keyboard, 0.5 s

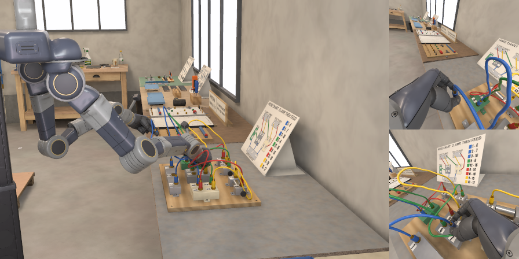R -3 566 1695, -36 65 67, 90 5 44, 2, tips 9 34 124, 16 56 127, 7 45 63, -10 43 56, -22 42 51. L -178 490 1879, 73 68 -5, -7 0 -100, 2, tips 16 -35 124, 16 -58 125, 7 -45 63, -11 -44 55, -22 -42 50. Base. Camera 1524, 0 25 97, 100 1 0

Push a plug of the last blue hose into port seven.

R> a1 f6 i3 e4 j3 x2 thumb -1 -4 2 index -1 3 1 L> x2
